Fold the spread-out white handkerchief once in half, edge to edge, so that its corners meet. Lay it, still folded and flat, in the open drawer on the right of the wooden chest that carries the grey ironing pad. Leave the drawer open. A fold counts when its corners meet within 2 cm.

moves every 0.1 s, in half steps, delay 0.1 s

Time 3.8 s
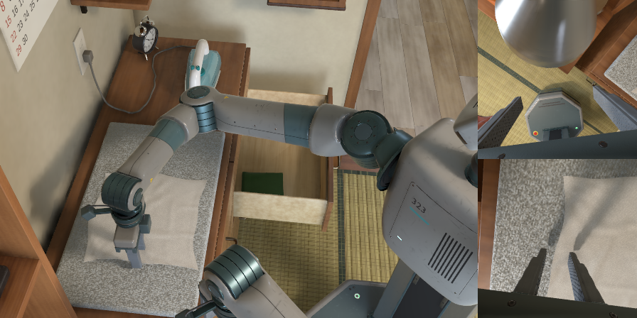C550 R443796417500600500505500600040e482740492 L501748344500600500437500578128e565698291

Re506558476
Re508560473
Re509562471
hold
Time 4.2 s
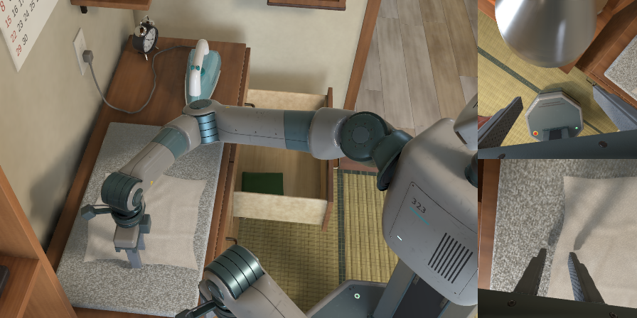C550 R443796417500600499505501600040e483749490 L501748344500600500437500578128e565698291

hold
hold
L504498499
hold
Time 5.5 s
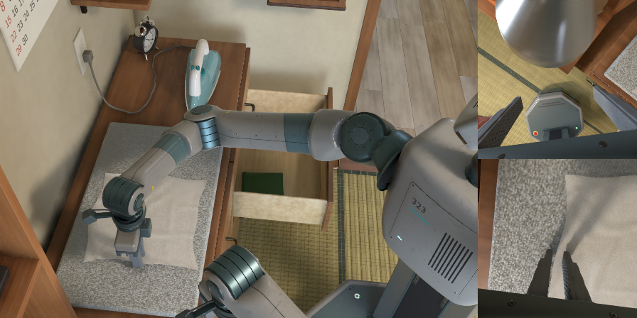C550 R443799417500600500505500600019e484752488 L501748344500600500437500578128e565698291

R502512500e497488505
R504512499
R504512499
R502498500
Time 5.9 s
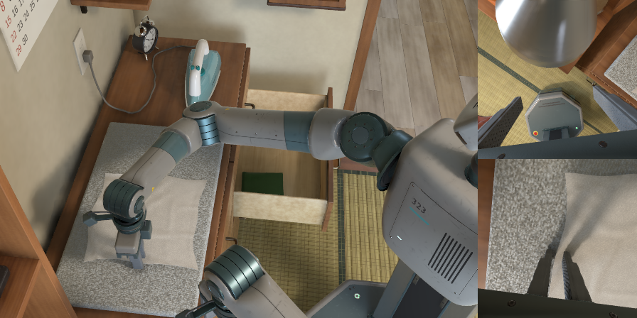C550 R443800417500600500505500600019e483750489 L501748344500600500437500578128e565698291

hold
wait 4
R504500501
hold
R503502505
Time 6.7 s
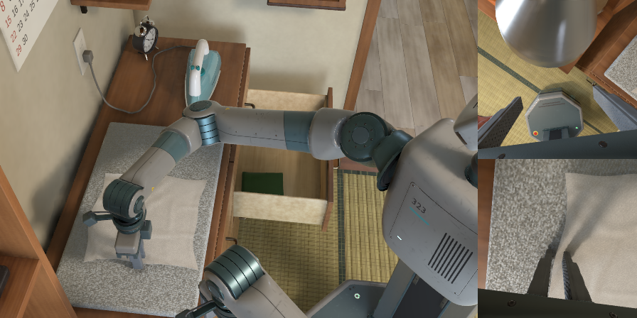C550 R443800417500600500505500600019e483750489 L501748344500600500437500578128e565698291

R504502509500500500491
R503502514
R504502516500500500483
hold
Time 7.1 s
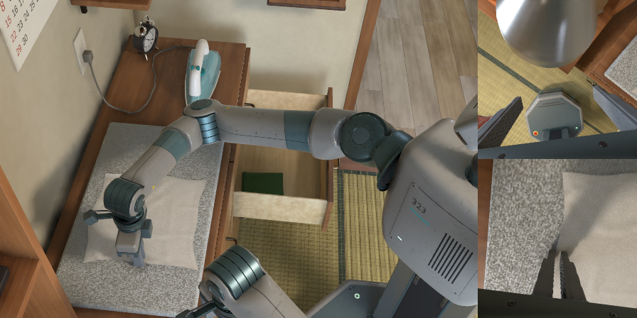C550 R443800418500600500505500600010e484749491 L501748344500600500437500578128e565698291

hold
hold
hold
hold
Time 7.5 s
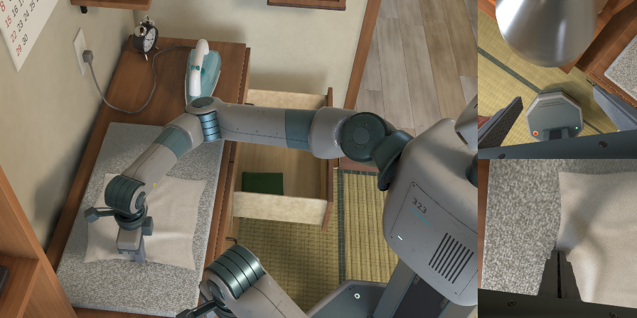C550 R443800419500600500505500600002e484749492 L501748344500600500437500578128e565698291

R500492502492500502500
R500480502480500503500
R502468508467500502500
R503460514457500502500
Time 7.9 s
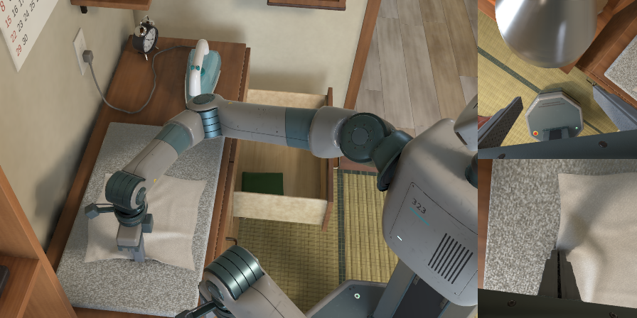C550 R443799419499600494505506600002e485748494 L501748344500600500437500578128e565699291

R505456521451500502500
R505460528447500503500
R505468536447500503500
R504472542447498501500
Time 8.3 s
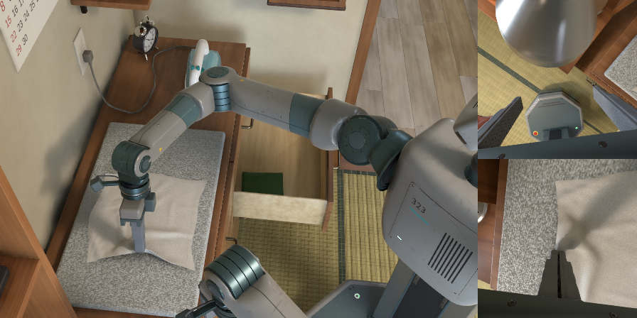C550 R443794423498595469505531595001e493739510 L501748344500600500437500578128e565698291

R506478548447498503500
R501484555449500502500e553330555
R498488568455504503500e546362536
R493492582462506503500
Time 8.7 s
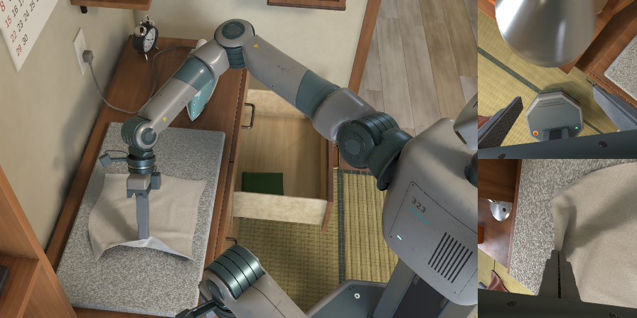C550 R445791430499582443503557582001e503714525 L501748344500600500437500578128e565698291

R493494582472506505500
R497496571
R501496555492502502500e523502519
R503496547496500501500e524524523 L504498499
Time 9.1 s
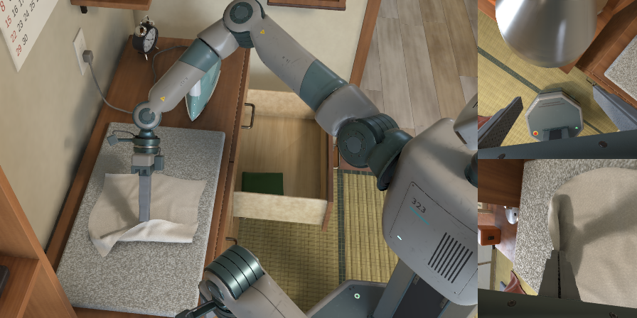C550 R444791442496573432504568573001e509701529 L501748344500600500437500578128e565699291

R504496542e525536525
R506498542498498500500e527536524
R504500542e524542523
R504498542498500500500e524538521
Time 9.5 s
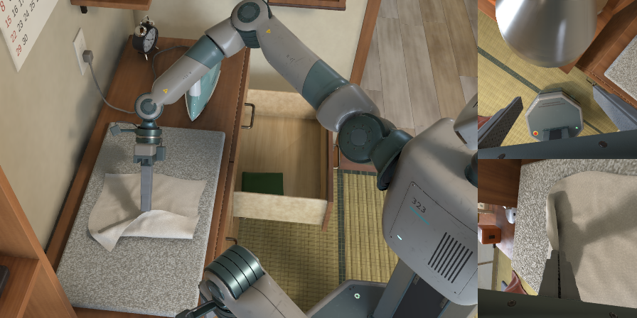C550 R444791449496572431503569572001e514704533 L501748344500600500437500578128e565698291

R504498542e524542521
R506498542498500499500e526542520
R505498544e525544519 Le495502505
R505498546496500501500e527548518 Le495502505
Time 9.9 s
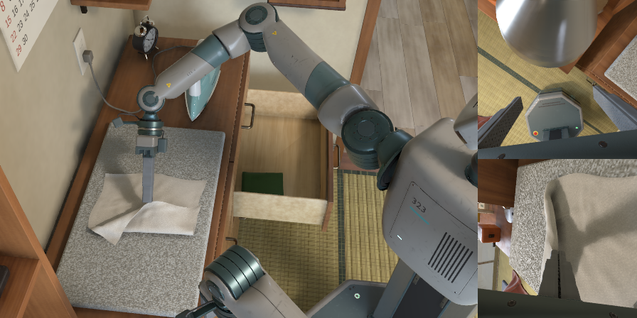C550 R445791456496571430503570571001e519710537 L501748344500600500437500578128e565698291

R504498540e520540516
R505498528498500500500e510526508
Re500514502
R503498503
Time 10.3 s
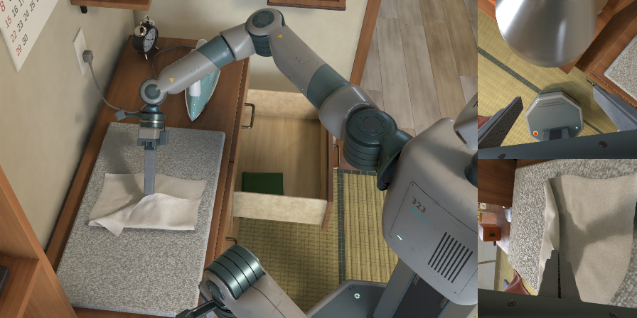C550 R445791462496570429503571570001e523716540 L501748344500600500437500578128e565699291

hold
hold
hold
R502498516e502516501 Le495502505
R502502533e512530505 Le495502505
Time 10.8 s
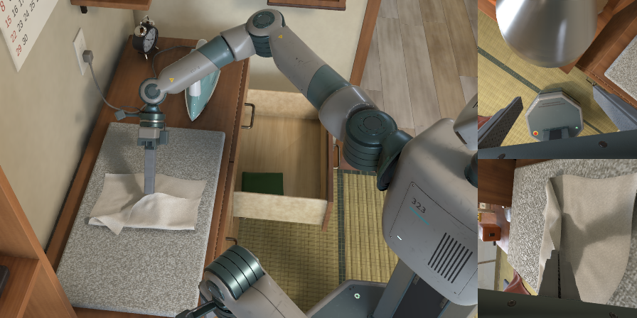C550 R445791463496570429503571570001e524717540 L501748344500600500437500578128e565699291

R502506551e518548508
R505510563e523562509
R504516565e524572506
R506522556e523576503
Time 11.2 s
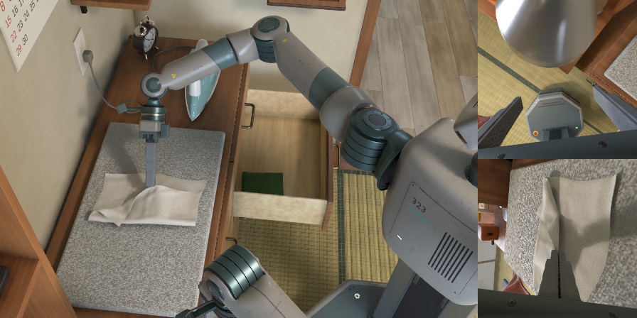C550 R445792471496570429503571570001e527723542 L501748344500600500437500578128e565699291

R504526542e514570497
R505526528e507556494 L502498500
R504518516e501538494
hold
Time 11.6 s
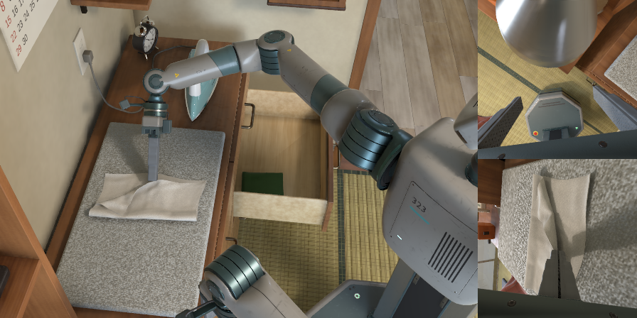C550 R445796478496570429503571570001e531735542 L501748344500600500437500578128e565699291

hold
hold
hold
R502498508
R503498514e501512498
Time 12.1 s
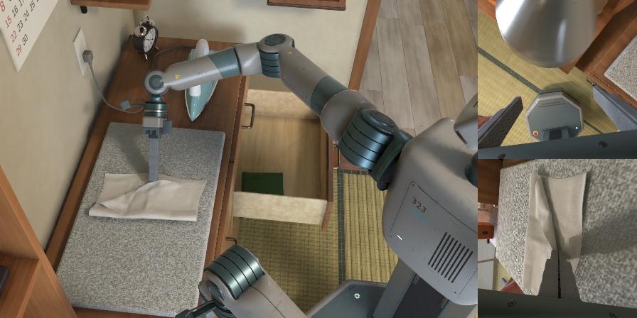C550 R445797478496570429503571570001e531737542 L501748344500600500437500578128e565699291

R504496516e501514498
R503494512500500500510
R502492508
R504488507500500500514
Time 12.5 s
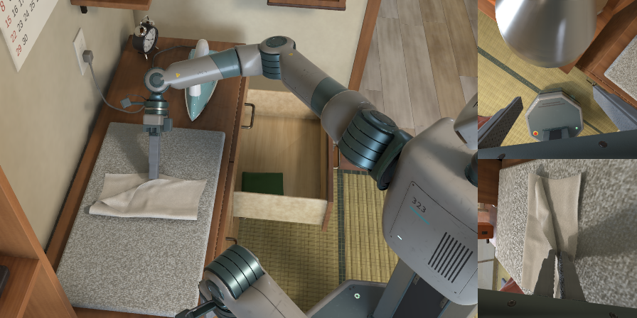C550 R445797480496570429503571570011e532739542 L501748344500600500437500578128e565699291

R504478509505502497500
R504468516511506493506
R501452514520512489500
R501444512529518485500
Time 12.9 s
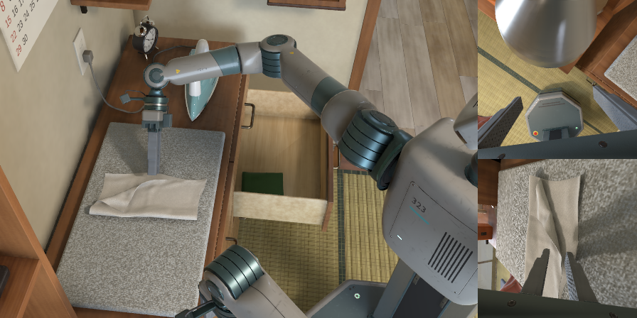C550 R445794482496572431506569572029e532738542 L501748344500600500437500578128e565699291

R501450504529526483500
R500462498527532483496
R499476496520538483500e496482501
R499484494517540486500e498490500
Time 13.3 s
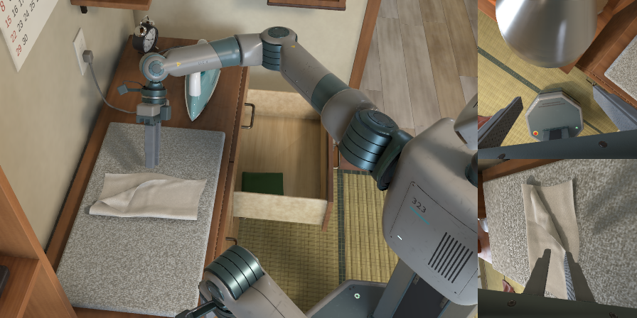C550 R445787483495583444523556580025e531732543 L501748344500600500437500578128e565699291

R497488495517542486500
R498488492515544486495
R498490490515544486500
R498490490515544486500
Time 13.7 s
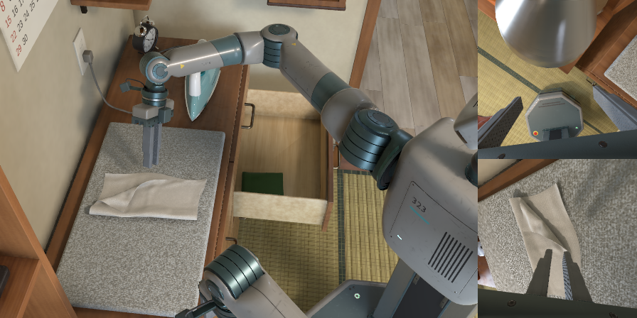C550 R444785482490588454546545576020e531730543 L501748344500600500437500578128e565699291

R498490490515544486500
R500490490515544486495
R499492488515544486500
R499490488515544486497
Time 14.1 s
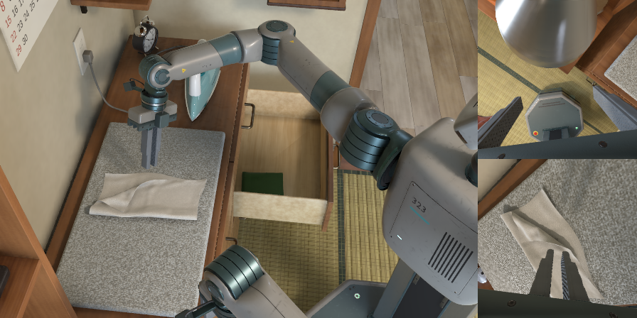C550 R444784481487592464567535565015e529727542 L501748344500600500437500578128e565699291

R501490485515544486500e465490482
R501490487515544486500
R501490487515544486500
R501492487517542486497
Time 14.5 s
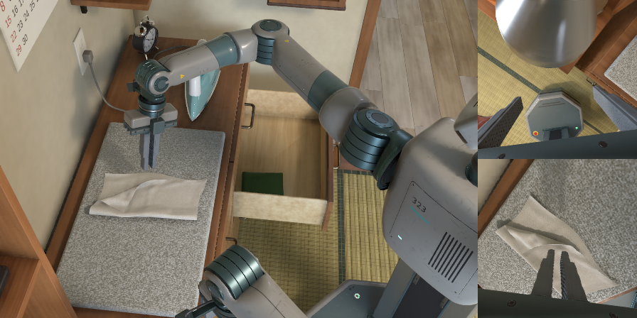C550 R443783479487596475584524549012e525724540 L501748344500600500437500578128e565699291

R501492487517544486500
R501490487517544486500
R501490487515544486500
R503490487515544486492
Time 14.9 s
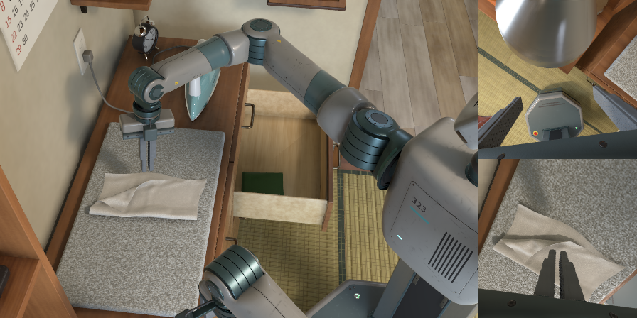C550 R443782477491599487595513529008e518722537 L501748344500600500437500578128e565699291

R503490487515542486500
R503490487515542486500
R503490489513536486500
R504492491510530489500
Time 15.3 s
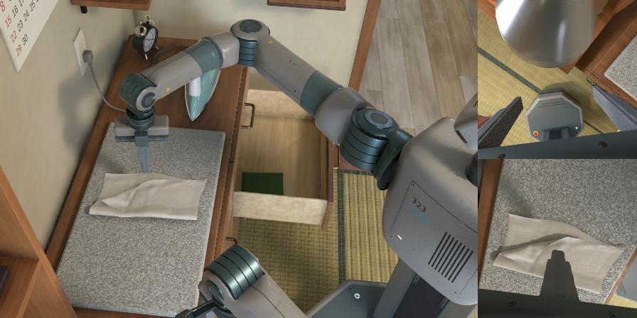C550 R443781475497600496600503506000e511719532 L501748344500600500437500578128e565699291

R505494495507518494500
hold
R504496499
hold
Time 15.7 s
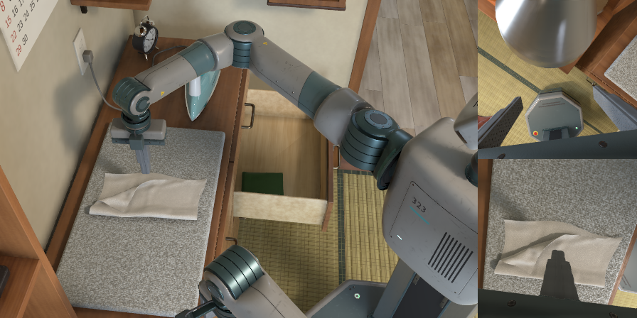C550 R443780474500600500600500496000e508718529 L501748344500600500437500578128e565699291

hold
R520508481500500500510
R542518461500500500521
R567532438
R586540421500500500512
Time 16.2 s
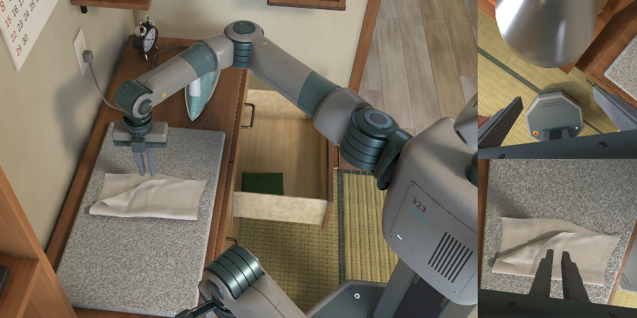C550 R445782471500600500600500496021e508718529 L501748344500600500437500578128e565699291

R597548410
R599548410500500498507
R590544420
R571536435
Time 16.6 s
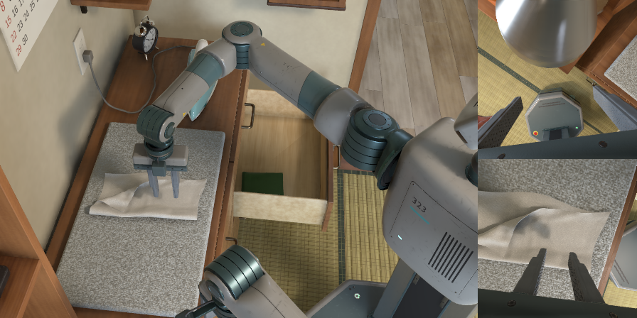C550 R459789458500600501600500495040e506718528 L501748344500600500437500578128e565699291

R546542460
R526548479498500500500
R513544493
R506530499
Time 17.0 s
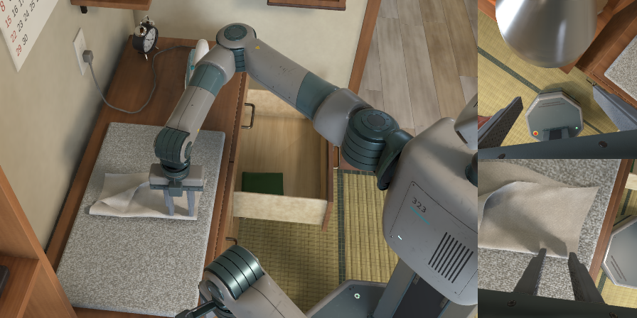C550 R467796450501600501600499495040e504718526 L501748344500600500437500578128e565699291

R504516499
R504502499
R502478500
R498458499
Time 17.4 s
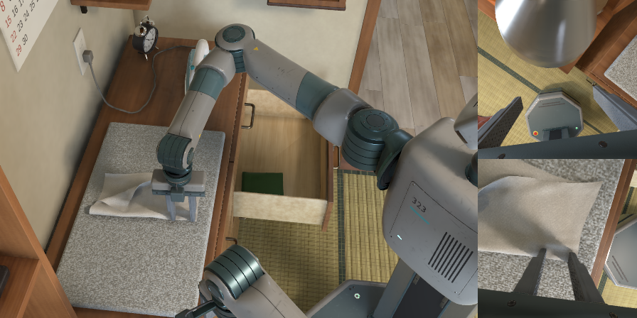C550 R468800450500600500600500495040e503718525 L501748344500600500437500578128e565699291

R471458501
R441470502
R416484502
R404490503
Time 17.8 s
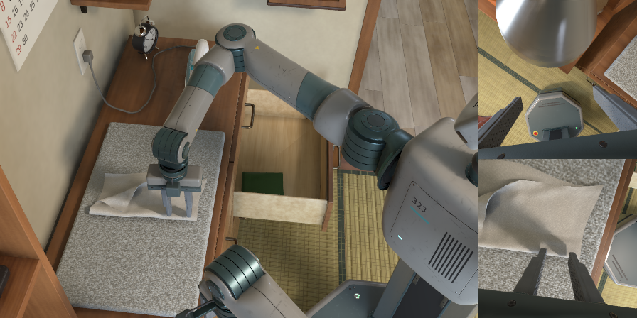C550 R464795450500600500600500495040e503718525 L501747344500600500437500578128e565699291

R402492504
R406496505
R433514504
R464534503
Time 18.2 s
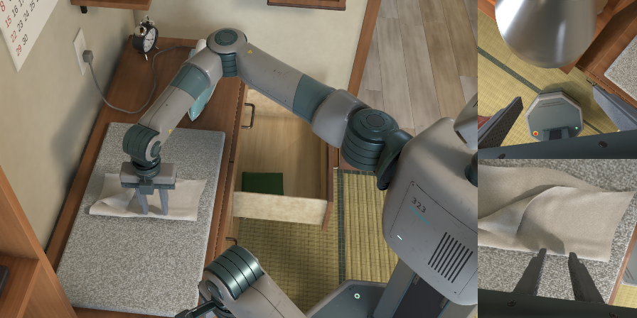C550 R448794451501600500600499495040e497717519 L501748344500600500437500578128e565699291

R488538501
R498530500
R502516500
R502504500
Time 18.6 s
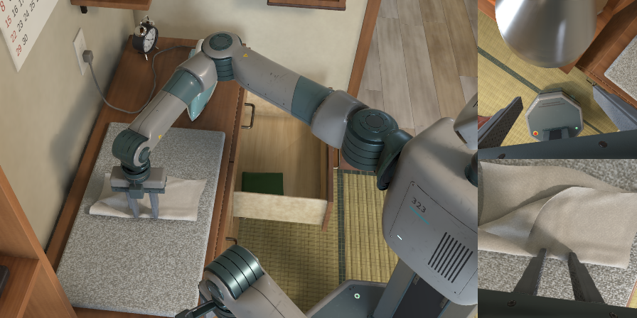C550 R444799451501600500600499495040e495718517 L501748344500600500437500578128e565699291

R500484500
R496460501500500500490
R477450506500500500490e492486492 Le497502505
R451458512500500500465e483484480
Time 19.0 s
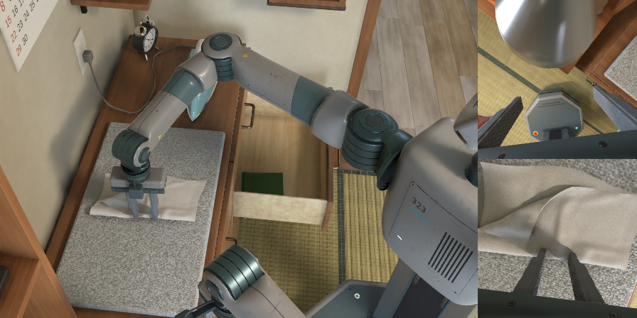C550 R443798451501600500600499495035e495718517 L501748344500600500437500578128e565699291

R422474519
R408492527
R423518529
R448538531
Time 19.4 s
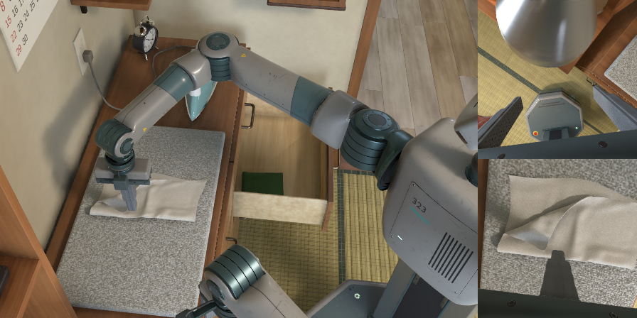C550 R433793454501600500600499495000e492716513 L501748344500600500437500578128e565699291

R466536537
R474520546
R473506550
R474500554
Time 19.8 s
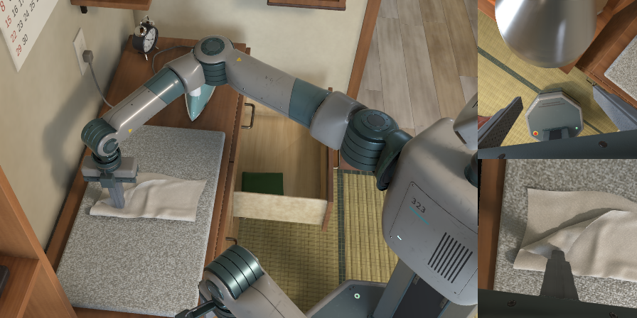C550 R425799459501600500600499495000e490716511 L501748344500600500437500578128e565699291

R474498554
R472498554
R472498554
R472496554
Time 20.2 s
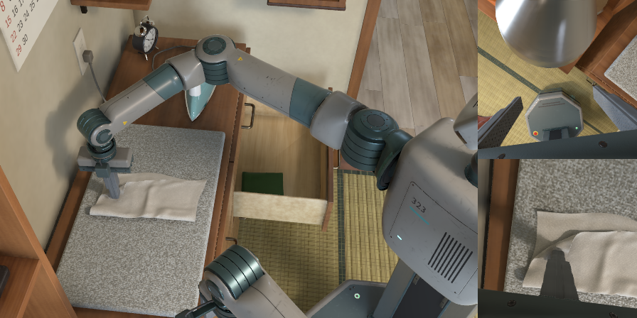C550 R420799468501600500600499496000e491717512 L501748344500600500437500578128e565699291

R474496554
R474496554
R474498554
R474496554
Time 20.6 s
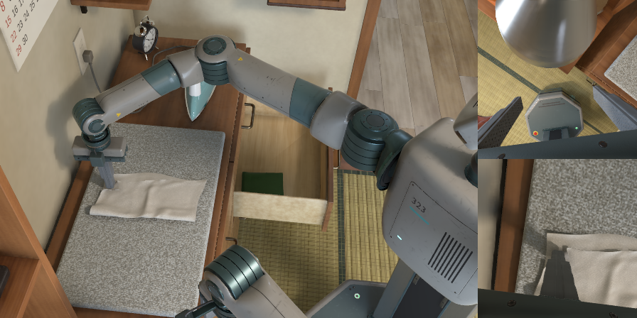C550 R416799477501600500600499496000e491717513 L501748344500600500437500578128e565699291

R474484552
R476470545500500502510
R485450522
R494434493500500502521
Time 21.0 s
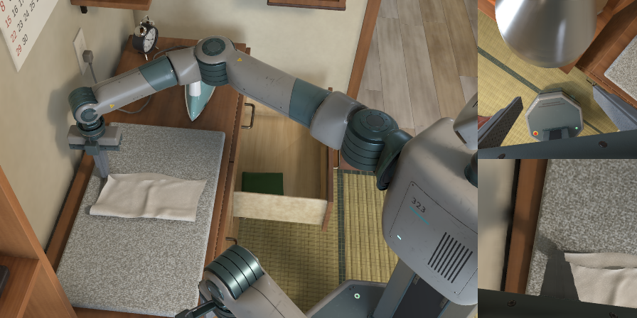C550 R411798485501600500600499495009e491717512 L501748344500600500437500578128e565699291

R511436446e490482484
R522448406502500500510e486480477
R528462394
R525472409
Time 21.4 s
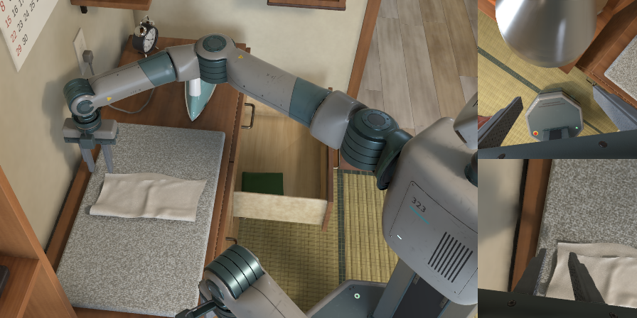C550 R411788479500600500600500495040e490715511 L501747344500600500437500578128e565699291

R519482444
R511490470
hold
hold
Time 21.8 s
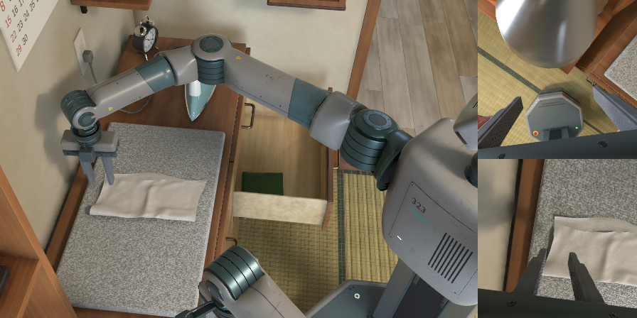C550 R414785468501600501600499496040e489713509 L501748344500600500437500578128e565699291

hold
hold
R499512513500500500494
R494530526500500500486
R489550538
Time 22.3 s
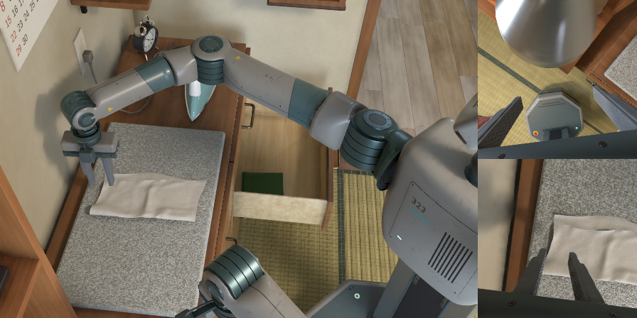C550 R414786468501600501600499496036e488713508 L501748344500600500437500578128e565699291

R487562540
R489558531
R496548517
R499532506
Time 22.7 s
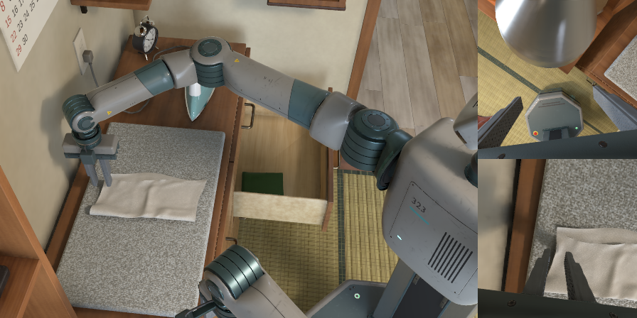C550 R412795474501600501600499495026e488716508 L501748344500600500437500578128e565699291

R503522503
hold
hold
hold
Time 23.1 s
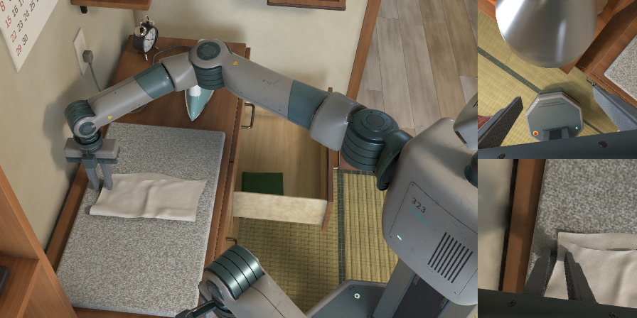C550 R411800475501600501600499496026e488717508 L501748344500600500437500578128e565699291

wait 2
R502498500
R502500500
R503500505
R505498511
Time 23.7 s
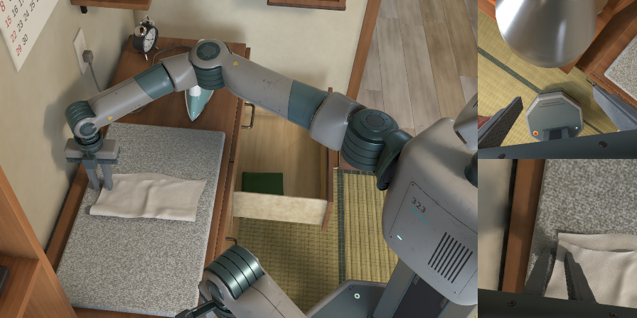C550 R411800475501600501600499496026e488717508 L501748344500600500437500578128e565699291

R506498517
R506498517
R505498513
hold
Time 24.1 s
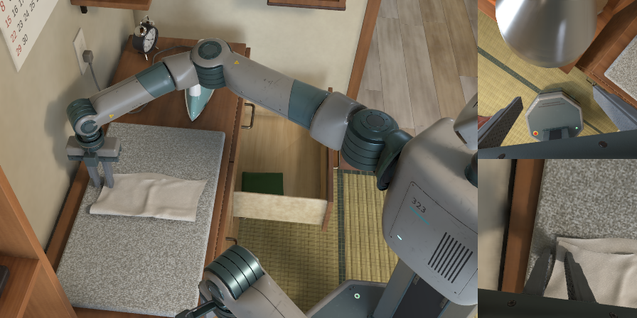C550 R412800477501600501600499495026e489717509 L501748344500600500437500578128e565699291

hold
hold
R504474499
R505452495500500502505
R512438466
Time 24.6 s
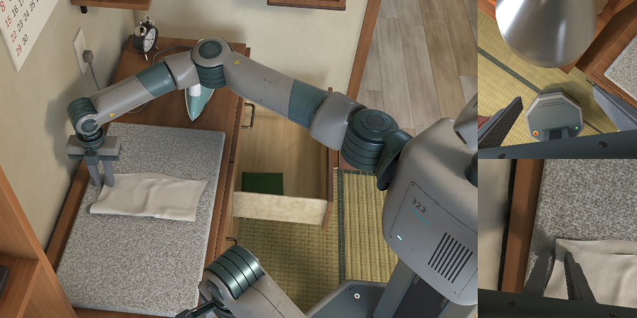C550 R412800478501600501600499495026e489717510 L501748344500600500437500578128e565699291

R521440433500500500509
R531456400
R534476380500500500503e476488463
R532508387e474492461
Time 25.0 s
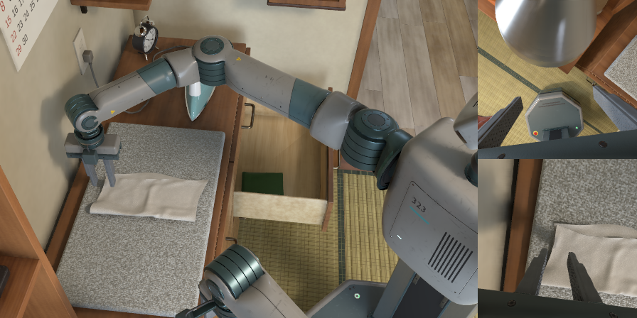C550 R414791469500600501600500495037e489715509 L501747344500600500437500578128e565699291

R527532409
R520546446
R512546472
R506540490
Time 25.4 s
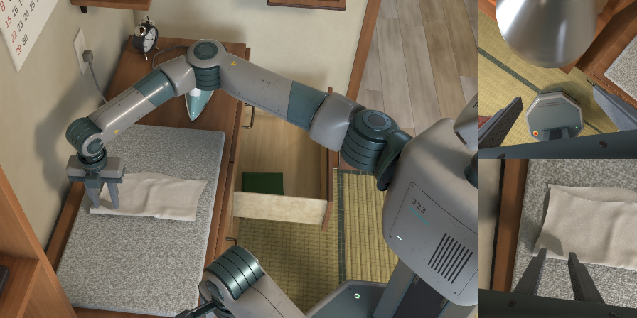C550 R418795454500600501600500495040e486715504 L501748344500600500437500578128e565699291

R503530495
R504518499
hold
hold
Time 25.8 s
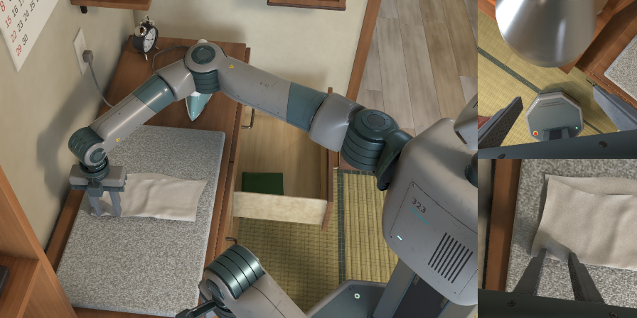C550 R419800452501600501600499495040e485716503 L501747344500600500437500578128e565699291

hold
R502486500
R500470502500500500497
R495450514
